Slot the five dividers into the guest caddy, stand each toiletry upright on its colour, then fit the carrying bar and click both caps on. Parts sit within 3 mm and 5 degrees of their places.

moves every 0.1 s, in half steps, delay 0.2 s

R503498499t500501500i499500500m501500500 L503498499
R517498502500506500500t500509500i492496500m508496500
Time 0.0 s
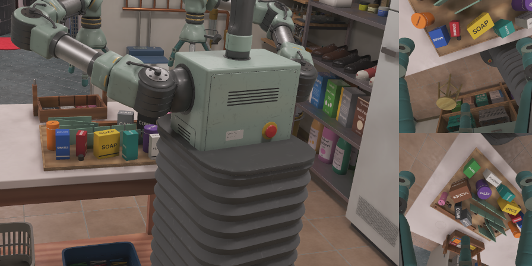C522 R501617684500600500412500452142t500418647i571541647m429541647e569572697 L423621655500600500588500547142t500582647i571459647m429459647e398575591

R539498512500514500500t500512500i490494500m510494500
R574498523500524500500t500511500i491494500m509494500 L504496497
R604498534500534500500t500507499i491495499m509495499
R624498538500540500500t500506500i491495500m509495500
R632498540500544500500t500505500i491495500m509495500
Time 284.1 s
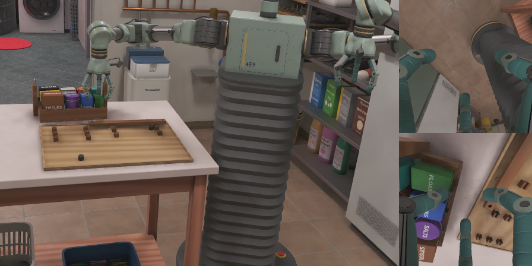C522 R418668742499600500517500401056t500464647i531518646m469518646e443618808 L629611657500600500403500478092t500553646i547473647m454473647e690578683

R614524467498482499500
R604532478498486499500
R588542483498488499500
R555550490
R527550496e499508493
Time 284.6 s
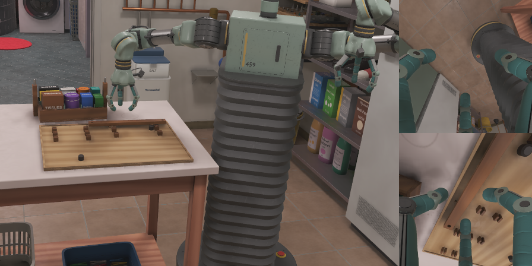C522 R442675735499600500529500404056t500464647i531518646m469518646e442624805 L630611657500600500403500477092t500553646i547473647m454473647e690578683

R506534501e499498497
R501516503
hold
hold
hold
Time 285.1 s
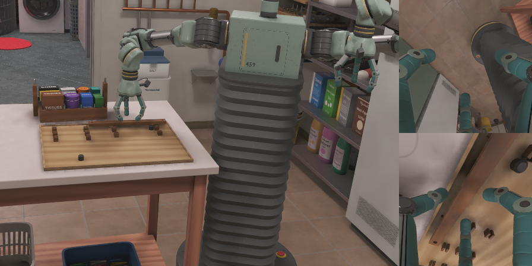C522 R445682734500600500530500405056t500464647i531518646m469518646e442625804 L630611657500600500403500477092t500553646i547473647m454473647e690578683

R502508501500498500500
R502520501e497498494
R500530500e495496493
R499528502e496494495
R501520503
hold
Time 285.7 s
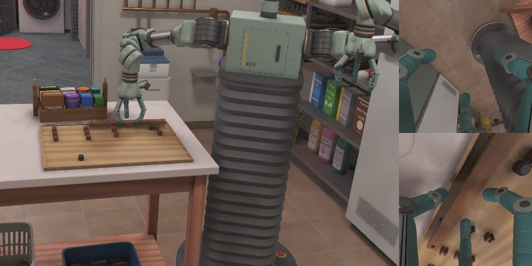C522 R445686734500600500531500405056t500464647i531518646m469518646e442624804 L630611657500600500403500477092t500553646i547473647m454473647e690578683

hold
hold
Rt500508500i495497500m505497500
Rt500507501i496498502m504498502
Rt500507500i496498501m504498501
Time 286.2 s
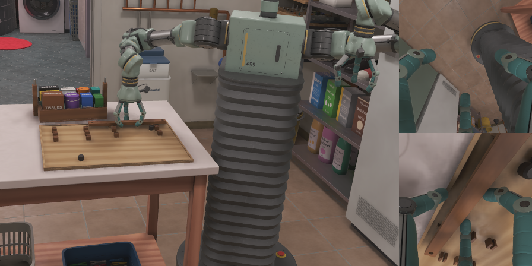C522 R445688734500600500531500405053t500466647i530517646m470518646e442624804 L630611657500600500403500478092t500553646i547473647m454473647e690578683

Rt500507500i495497500m505497500
Rt500508500i494496500m506496500
Rt500508499i494496499m506496499
Rt500509498i494496499m506496499
Rt500511497i493496499m506496499
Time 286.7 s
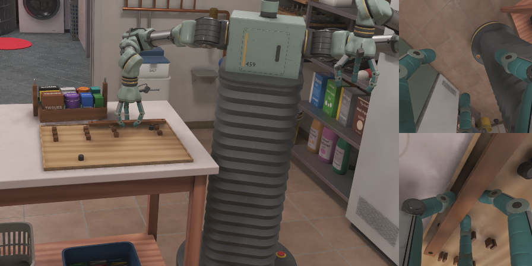C522 R445688734500600500531500405036t500477648i523514648m476514648e442624804 L630611657500600500403500477092t500553646i547473647m454473647e690578683

Rt500512496
Rt500512495i495495499
hold
Rt500509495i496494498m504494498
Rt500507495i497494498
R502496501
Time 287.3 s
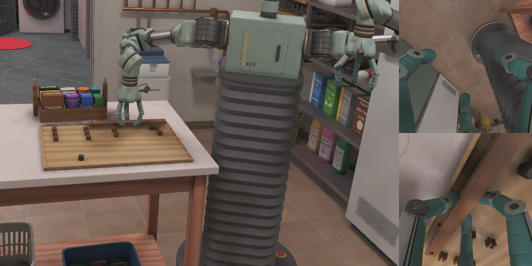C522 R445688734500600500531500405034t500480647i522516649m477516648e442624804 L630611657500600500403500477092t500553646i547473647m454473647e690578683

R499478502
R492456503
R467434503
R441424505500498500500
R413428506
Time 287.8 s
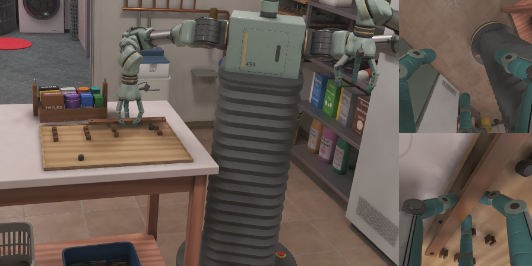C522 R444683734500600500531500405034t500479646i523515648m477515648e441621804 L630611657500600500403500477092t500553646i547473647m454473647e690578683

R401436509500496500500e488464493
R391442513e489470492
R392442520500496500500
R393442527
R395442535501496503500
